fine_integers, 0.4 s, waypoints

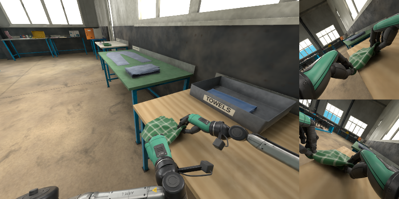R 579 -152 27, 29 47 -84, 68 51 52, 0, tips 21 44 122, 21 59 127, 4 52 124, -13 52 122, -29 54 110. L 489 -44 28, 56 -2 -83, -79 -30 -53, 0, tips 18 -39 125, 22 -52 126, 4 -51 125, -13 -52 122, -28 -53 110. Base. Head 0 20. Camera 187 0 445, 85 0 -53, 0 -100 0
57937,-15223,2726,12450,26719,8740,0,2112,4416,12239,2115,5894,12675,399,5181,12381,-1319,5213,12211,-2882,5373,11017,48949,-4361,2777,-21947,16131,-6901,0,1760,-3852,12492,2184,-5248,12628,429,-5142,12479,-1287,-5198,12237,-2830,-5301,10969,0,0,0,11,3524

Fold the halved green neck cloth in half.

57933,-15223,2904,12383,26658,8770,3145,1440,2372,12454,2108,6929,12560,399,7031,12493,-1281,6931,12148,-2767,7106,10939,48801,-4362,3059,-21917,16134,-6852,2971,1497,-2383,12424,2091,-6986,12538,431,-6905,12512,-1231,-6904,12150,-2792,-7149,10897,-3,-6,1,11,3538
